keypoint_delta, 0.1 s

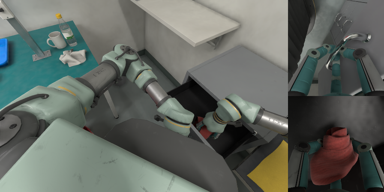R 302 614 208, 0 100 0, -62 0 -78, 20, tips 0 -23 147, 15 9 147, -13 7 146. L 157 586 191, 22 96 14, -4 -14 99, 0, tips 0 6 146, 5 -3 145, -5 -2 145. Base. Camera 1342, 0 83 56, 100 0 0

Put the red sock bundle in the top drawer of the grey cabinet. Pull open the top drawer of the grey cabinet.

R500499501524501529477501470t500478501i522513502m477514502 L500499499499495539503505462t500473480i468518469m531517470 B500500500
